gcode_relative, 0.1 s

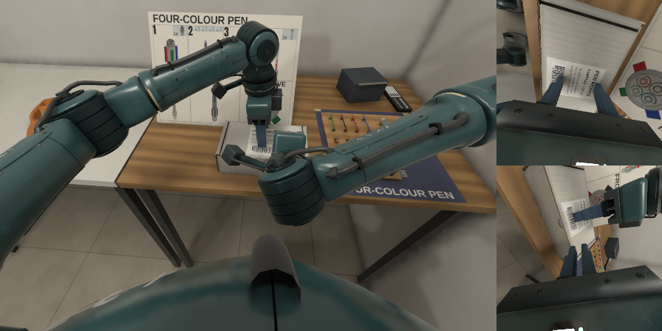R 428 -38 880, 83 -4 -56, 56 -2 83, 10. L 534 5 844, 4 -10 -99, 100 -4 4, 56. Base. Camera 107 6 1205, 66 5 -75, 8 -100 0

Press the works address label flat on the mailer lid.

T2 G91 G1 X0.0 Y0.1 Z-2.4
